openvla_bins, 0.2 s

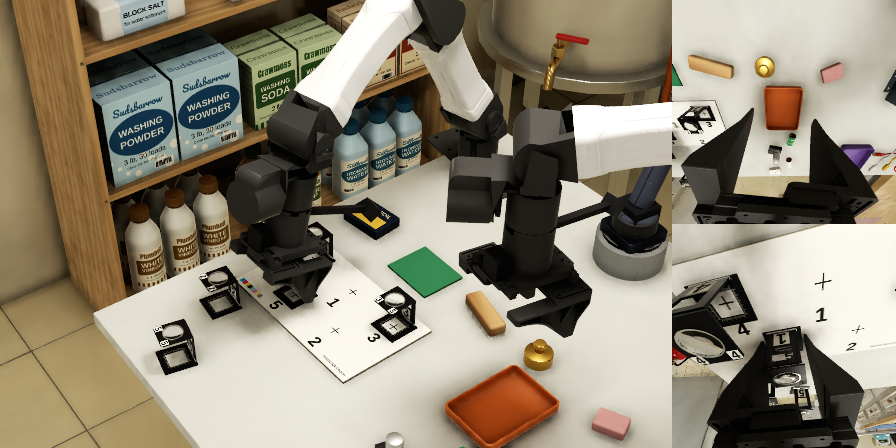R -51 85 1546, -18 85 50, 61 49 -62, 50. L 253 101 1331, 0 80 59, 44 53 -72, 75. Camera 1057, -1 -78 -63

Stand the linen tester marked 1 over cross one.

128 128 128 128 128 128 156 128 128 128 128 128 128 255
